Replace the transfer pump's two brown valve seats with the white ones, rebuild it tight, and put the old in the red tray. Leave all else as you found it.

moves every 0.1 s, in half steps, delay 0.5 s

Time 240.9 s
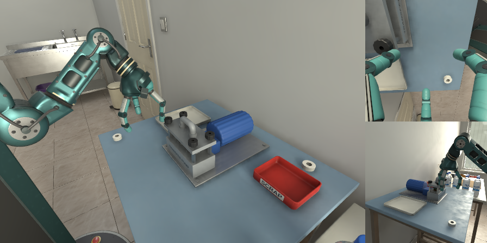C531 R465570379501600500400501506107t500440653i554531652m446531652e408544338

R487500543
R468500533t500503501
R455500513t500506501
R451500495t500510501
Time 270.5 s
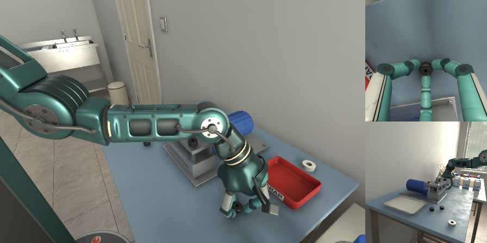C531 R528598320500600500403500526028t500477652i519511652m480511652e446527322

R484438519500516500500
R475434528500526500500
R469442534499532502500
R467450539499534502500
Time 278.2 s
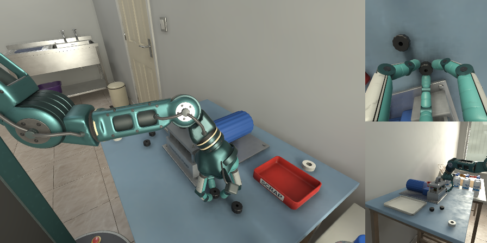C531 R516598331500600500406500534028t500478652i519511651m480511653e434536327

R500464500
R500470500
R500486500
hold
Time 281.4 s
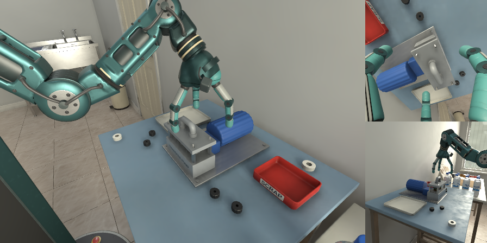C531 R509555356501600500410501544131t500425653i564537653m436537653e439529341

R495540513500502500500
R498546504
R500548500
R498548499
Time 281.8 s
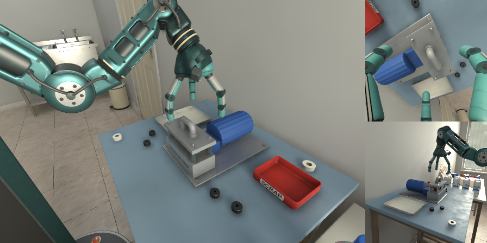C531 R506554366500600500412500548131t500425653i564537653m436537653e439528346

R500546500
R500542500
R500536500
R500520500
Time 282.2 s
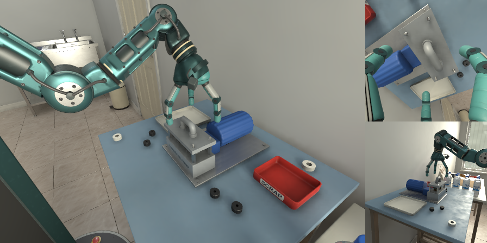C531 R505562370500600500413500549131t500425653i564537653m436537653e437529347

R500506500
hold
hold
Rt500504500i498499500m502499500
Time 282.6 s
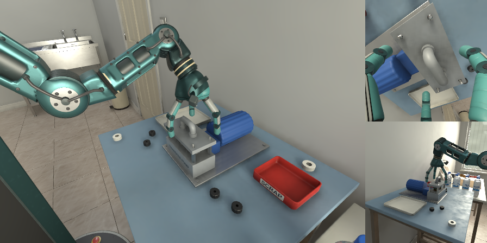C531 R505572370500600500413500549131t500425653i564537653m436537653e435531346

Rt500506500i497498500m504498500
hold
Ri497498500m504498500
Rt500502500i496498500m504498500
Rm504498500
Rt500502500i496498500m504498500
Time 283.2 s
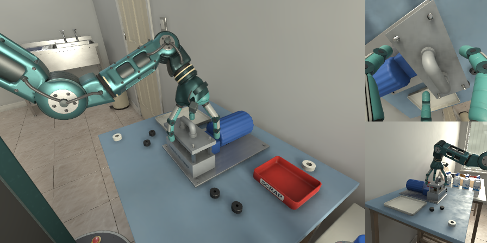C531 R505575370500600500413500549130t500426653i564537653m437537653e434532345

Rt500503500i496498500m504498500
Rt500503500i501500500m504497500
Rt500503500m504497500
Rt500503500m504497500
R500500500t500503500m504497500
Rt500503500m504497500
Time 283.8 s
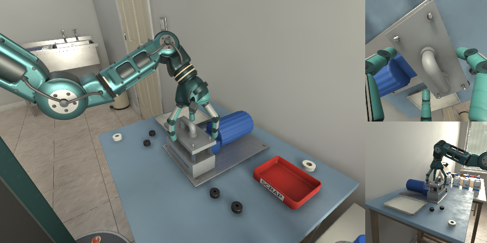C531 R505575370500600500413500549116t500433653i558533653m444532652e434532345

Rt500503500m504497500
Rt500503500m504497500
Rm501500500
Rt500502500m499500500
Rt500502500
Rt500503500
hold
Rt500502500
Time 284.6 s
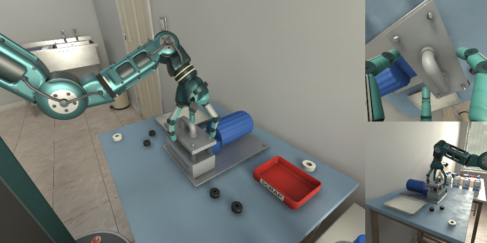C531 R505575370500600500413500549105t500440653i559534653m453527652e434532345

hold
hold
Rt500501500
hold
Rt500503500i492495501m509495500
Rt500511499i482489501m518490498
Rt500517498i474485499m525486495
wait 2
Rm519489496
hold
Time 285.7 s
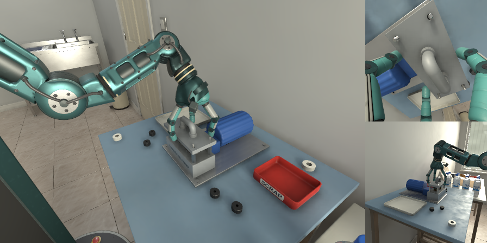C531 R505575370500600500413500549100t500445653i558533653m454527652e434532345

hold
R498480499
R497458496
R497434487
R496422473499498502500
R493440443500496500500
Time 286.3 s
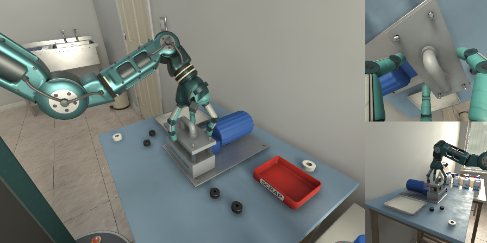C531 R505575370500600500413500549092t500452652i558533653m459524652e434531345

R490470414500494500500
R487506401499492502500
R490528401499492502500
R490540401500494500500
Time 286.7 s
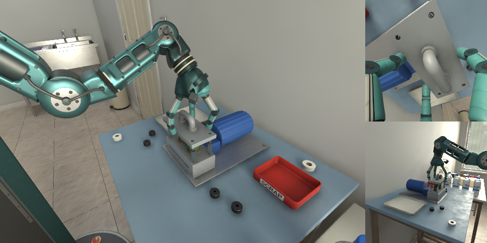C531 R505567369500600500413500549091t500452652i558534653m459523652e435531346

R489540402500494500500
R488542404500494500500
R488548409498494499500
R489562420498494499500
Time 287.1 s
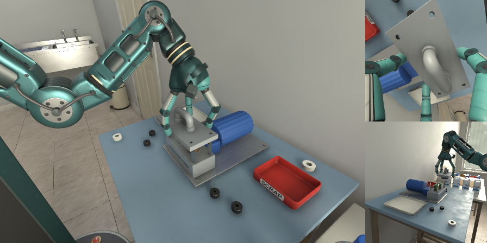C531 R503560353500600500411500545091t500453652i559534653m460523652e434534338

R491576435500496500500
R494582454500498500500
R497578476
R500560491498498499500
